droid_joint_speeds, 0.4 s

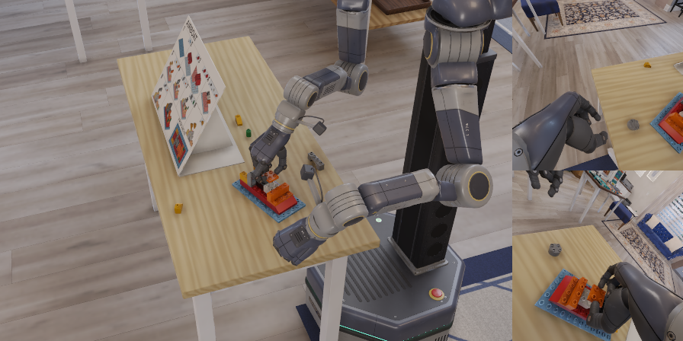R joints -54 9 17 98 -16 -72 18, 426 9 69, 0 0 -100, 95 30 0, 16, tips 17 25 107, 17 67 108, 6 44 64, -10 42 58, -22 41 52. L joints 69 39 -62 81 62 -81 8, 478 270 113, -27 -50 -82, -95 0 31, 12, tips 15 -28 124, 15 -66 125, 6 -43 74, -10 -40 66, -21 -39 60. Torso joints 569. Base. Camera 861 1092 1111, -26 -71 -66, -93 36 -2

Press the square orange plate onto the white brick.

[-0.01, -0.03, -0.01, -0.02, 0.01, 0.05, 0.01, 0.99, 0.000, 0.000, 0.000, 0.000, 0.000, 0.000, 0.000, 0.000, 0.000, 0.000, 0.000, 0.000, 0.000, 0.000, 0.000, 0.00, 0.00, 0.00, 0.00, 0.00, 0.00, 0.00, 0.88, 0.000, 0.000, 0.000, 0.000, 0.000, 0.000, 0.000, 0.000, 0.000, 0.000, 0.000, 0.000, 0.000, 0.000, 0.000, 0.000, 0.000, 0.000, 0.000]
